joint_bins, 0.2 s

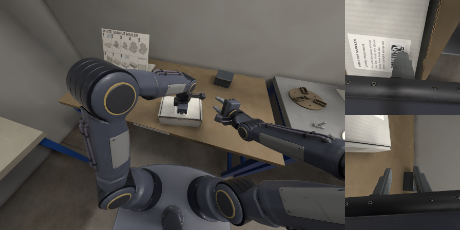R joints -18 -1 -21 139 -34 -23 -78, 455 -181 169, 87 32 -39, 41 0 91, 40. L joints -50 37 -22 95 -8 55 -55, 440 -7 90, 11 0 -99, -99 1 -11, 0. Torso joints 390. Base. Head 6 54. Camera 43 7 614, 58 6 -81, 10 -99 0

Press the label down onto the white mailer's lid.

128 128 128 128 128 128 128 93 126 123 128 124 127 137 128 0 128 128 128 128 128 128
